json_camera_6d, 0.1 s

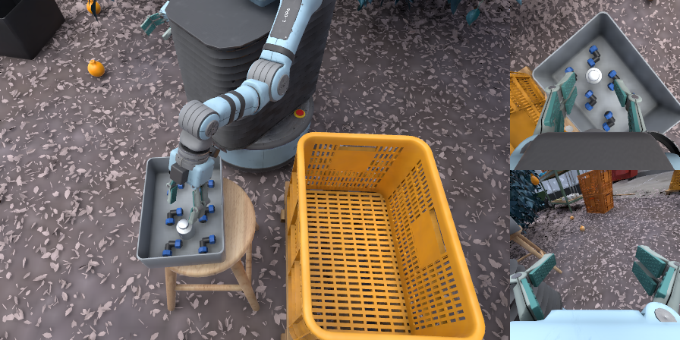R -382 -511 1197, -58 80 -16, -73 -43 53, 120. L -165 83 740, -25 77 59, -82 -49 29, 65. Camera 1247, 1 -53 -85
{"right": {"position": [-0.382, -0.511, 1.197], "rotation": [-0.352, -0.423, -0.835, -0.732, -0.432, 0.527], "gripper": 0.120}, "left": {"position": [-0.165, 0.083, 0.740], "rotation": [-0.514, 0.407, -0.755, -0.820, -0.492, 0.292], "gripper": 0.065}}

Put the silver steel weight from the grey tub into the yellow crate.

{"right": {"position": [-0.382, -0.507, 1.202], "rotation": [-0.351, -0.424, -0.835, -0.732, -0.432, 0.528], "gripper": 0.120}, "left": {"position": [-0.165, 0.086, 0.746], "rotation": [-0.514, 0.408, -0.754, -0.820, -0.492, 0.293], "gripper": 0.065}}
